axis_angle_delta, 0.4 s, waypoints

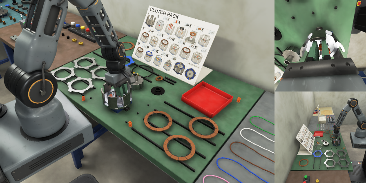R 390 14 82, 2 -17 -99, -99 -13 0, 12. Base. Camera -58 -631 703, 50 60 -62, 77 -64 -1

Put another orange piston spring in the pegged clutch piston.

position: 0.1 -0.1 -1.0; gripper: 0.8
base: 0.0 0.0 0.0
